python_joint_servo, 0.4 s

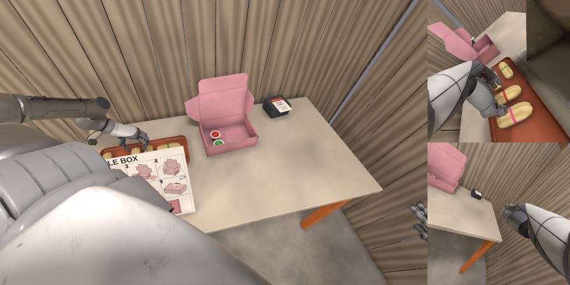R joints -8 35 -1 136 43 -61 -3, 497 -298 1041, 30 17 -94, 82 47 34, 36, tips 30 105 101, 29 152 109, 5 162 115, -19 157 105. L joints -33 82 -6 90 134 -36 -84, 284 650 885, 0 -1 -100, -80 60 -1, 54, tips 13 -16 134, 25 -86 136, 6 -86 135, -11 -86 131. Torso joints 890. Base. Head 39 52. Camera 110 49 1582, 48 39 -79, 63 -78 0
right.servo_j([-0.147, 0.608, -0.022, 2.372, 0.757, -1.071, -0.059])
right.gripper.move(0.036)
right.move_thumb(0.030, 0.105, 0.101)
right.move_index(0.029, 0.152, 0.109)
right.move_middle(0.005, 0.162, 0.115)
right.move_ring(-0.019, 0.157, 0.105)
left.servo_j([-0.576, 1.428, -0.111, 1.567, 2.347, -0.623, -1.475])
left.gripper.move(0.054)
left.move_thumb(0.013, -0.016, 0.134)
left.move_index(0.025, -0.086, 0.136)
left.move_middle(0.006, -0.086, 0.135)
left.move_ring(-0.011, -0.086, 0.131)
torso.move(0.890)
base.move(0.000, 0.000, 0.000)
head.move(0.684, 0.904)

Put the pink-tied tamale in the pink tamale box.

right.servo_j([-0.146, 0.608, -0.023, 2.369, 0.756, -1.071, -0.060])
right.move_thumb(0.030, 0.105, 0.100)
right.move_index(0.029, 0.155, 0.105)
right.move_middle(0.005, 0.166, 0.110)
right.move_ring(-0.019, 0.156, 0.106)
left.servo_j([-0.646, 1.391, -0.053, 1.491, 2.395, -0.698, -1.589])
